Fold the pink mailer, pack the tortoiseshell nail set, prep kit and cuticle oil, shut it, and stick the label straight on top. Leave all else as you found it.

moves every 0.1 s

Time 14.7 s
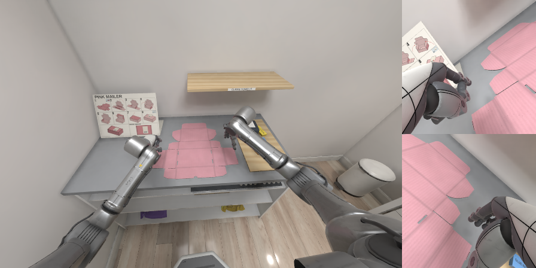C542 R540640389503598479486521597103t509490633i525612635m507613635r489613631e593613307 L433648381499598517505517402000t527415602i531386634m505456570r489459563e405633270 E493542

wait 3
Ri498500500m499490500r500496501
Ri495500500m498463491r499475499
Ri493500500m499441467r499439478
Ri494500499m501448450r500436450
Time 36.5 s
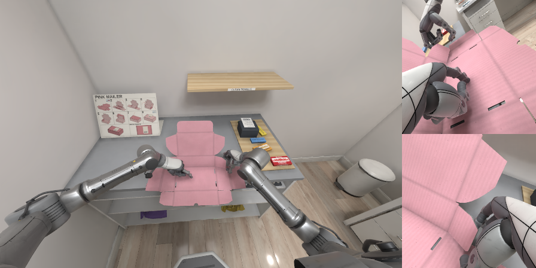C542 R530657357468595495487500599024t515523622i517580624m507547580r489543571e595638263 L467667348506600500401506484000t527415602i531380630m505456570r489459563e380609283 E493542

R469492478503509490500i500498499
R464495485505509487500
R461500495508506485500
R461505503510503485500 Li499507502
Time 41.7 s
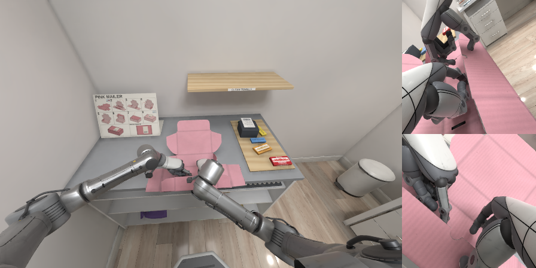C542 R498659345500600499481501598025t515521622i517579624m507547580r489543571e568643272 L467667348506600500402506484000t527415602i530382631m505456570r489459563e380609283 E493542

Li503511503
Rt502509499
R502497494
R505491480
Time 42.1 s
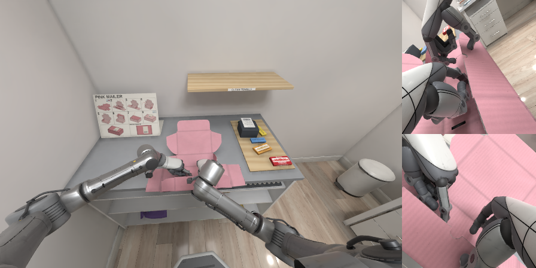C542 R499658343500600499481501598021t516526622i517579624m507547580r489543571e568643271 L467667348506600500402506483000t527415602i531382631m505456570r489459563e380609283 E493542

R509490468500498500500 Li503511503
R513496462500496500500t500503500
R522501465502494500500t500500501
R532502470504493501500t500498501e546495468
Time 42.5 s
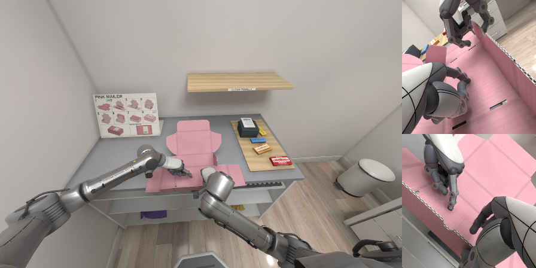C542 R504657331500600501476499597017t516530621i517579624m507547580r489543571e575645261 L467667348506600500402506484000t527415602i531382631m505456570r489459563e381609283 E493542

R541503478505491502500t499495501e558489469 Li502510503
R544505486505490502500t499494500e562482470
R544507495505490502500t499495500e561476474
R544509502506490502500e559470478
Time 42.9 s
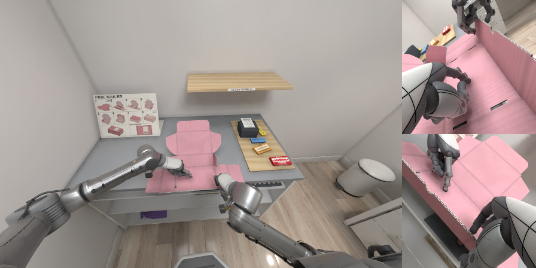C542 R522659325496600509462490592023t515523622i517579624m507547580r489543571e599638249 L467667348506600500402506484000t527415602i532382631m505456570r489459563e380609283 E493542

R535508504505491502500e546474485 Li501509503
R518504503
R504500501
Li500508503
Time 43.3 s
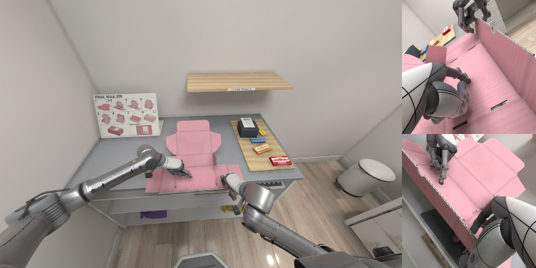C542 R529661326494599512456487589024t515523622i517579624m507547580r489543571e611631245 L466667348506600500402506484000t527415602i532383631m505456570r489459563e380609283 E493542

hold
Li500508503
hold
R500499499 Li500507502
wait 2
R500500499
hold
R500499501500499500500 Li500506502
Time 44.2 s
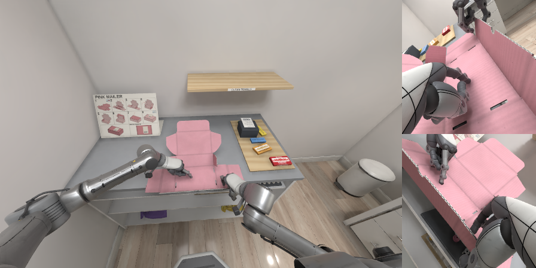C542 R529661326494599512457487589024t515523622i517579624m507547580r489543571e611631244 L467667348506600500401506484000t527415602i531382631m505456570r489459563e380609283 E493542

R499496513500495500500
R498494526500491500500
R494491532500488500500 Li500506502
R490490531499487500500
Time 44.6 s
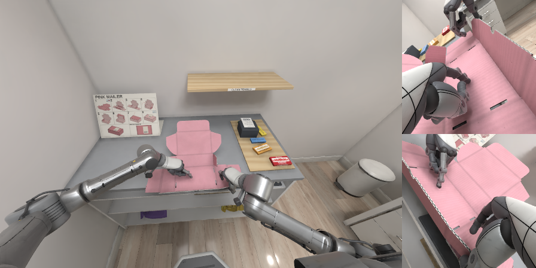C542 R528659335493599511447487584024t515522622i517579624m507547580r489543571e614627256 L467667348506600500401506484000t527415602i531382631m505456570r489459563e380609283 E493542

R483490528498488500500
R476492524497490499500
R469495515496494497500
R465497507495498495500t500502500
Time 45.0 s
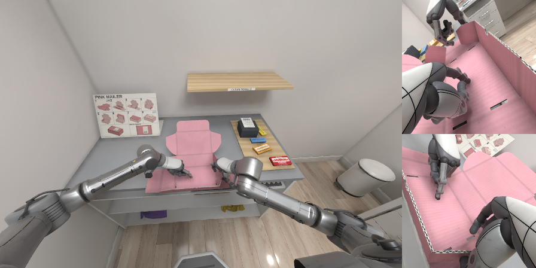C542 R521656344494600507436491576025t515521622i517579624m507547580r489543571e610624275 L466667348506600500401506484000t527415602i531382631m505456570r489459563e380609283 E493542

R466502498493503494500 Li499505502
R468505492492507494500
R473510487491510493500
R478512484491511493500t500502500
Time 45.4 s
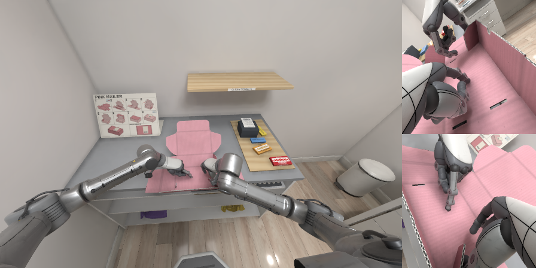C542 R506658342503600495442506581024t515522622i517579624m507547580r489543571e595629284 L467667348506600500401506485000t527415602i531381631m505456570r489459563e380609283 E493542

R488509488494508495500 Li500506502
hold
hold
hold
